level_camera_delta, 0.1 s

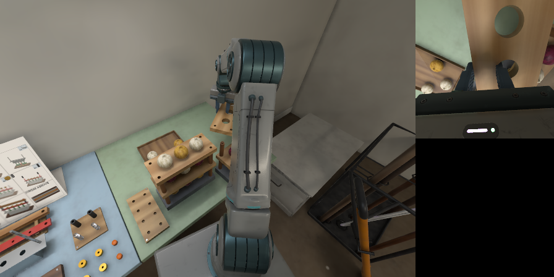R 69 526 667, 0 100 0, 94 0 -33, 35. Base. Camera 771, 0 73 68, 100 0 0

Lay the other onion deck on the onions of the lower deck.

R526484470499520499485 B500500500
